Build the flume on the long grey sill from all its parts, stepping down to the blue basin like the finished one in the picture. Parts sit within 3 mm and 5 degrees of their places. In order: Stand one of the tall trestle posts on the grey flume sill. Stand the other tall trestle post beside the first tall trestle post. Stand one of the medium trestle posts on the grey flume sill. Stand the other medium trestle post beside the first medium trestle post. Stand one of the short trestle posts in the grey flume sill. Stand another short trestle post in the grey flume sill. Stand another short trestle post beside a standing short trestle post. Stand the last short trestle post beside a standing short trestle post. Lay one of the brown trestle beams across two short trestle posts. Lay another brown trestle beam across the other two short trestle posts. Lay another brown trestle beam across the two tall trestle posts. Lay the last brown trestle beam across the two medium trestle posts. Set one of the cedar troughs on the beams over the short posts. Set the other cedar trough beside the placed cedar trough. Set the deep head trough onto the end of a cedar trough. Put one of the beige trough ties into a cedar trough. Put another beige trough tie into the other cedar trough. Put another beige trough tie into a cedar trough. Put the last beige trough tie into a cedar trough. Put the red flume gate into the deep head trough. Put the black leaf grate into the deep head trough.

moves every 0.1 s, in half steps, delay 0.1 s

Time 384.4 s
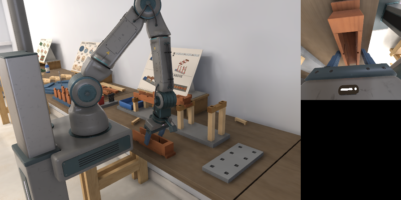C518 R494630496474591531422499437064e496490495

hold
hold
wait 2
R504476501
R514450505
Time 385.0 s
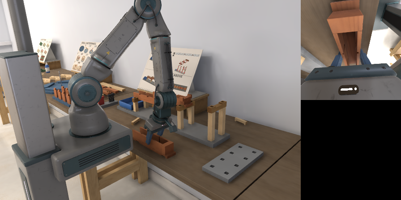C518 R494629496474591531422499437049e495489495

R537420516
R562404528500498500500
R579394533
R582392536
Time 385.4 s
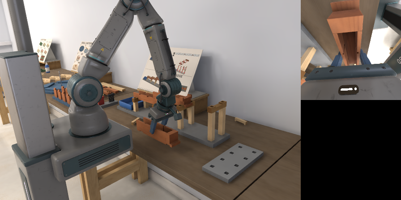C518 R503613500474592531423500437049e480479496

R583392535
R584394536501498501500
R586398537
R592404540
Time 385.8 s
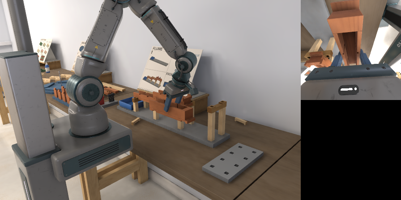C518 R520591506473591531423499436049e473475495

R603434545500498500500
R615468551
R605496547
R582508536
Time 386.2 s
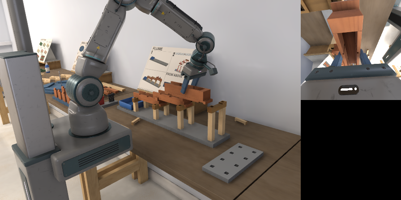C518 R542580515473592530424498435049e483482501

R547514520
R526516511501498499500
R510510504501498499500e509512508
Re502506507
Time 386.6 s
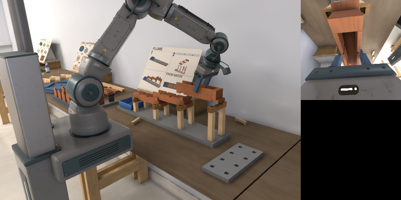C518 R551582519473592530424499435049e489487503

hold
R500500500
hold
hold
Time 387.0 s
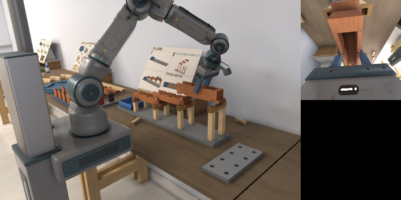C518 R551582519473591530424499435049e489488503

hold
R500502500
R499506499
R499510499
R499510499
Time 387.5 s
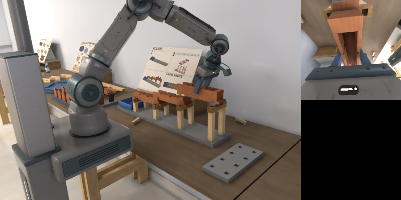C518 R551584519473591530424499435049e489488504

R500512500
R500512500
R500512500
R499512499
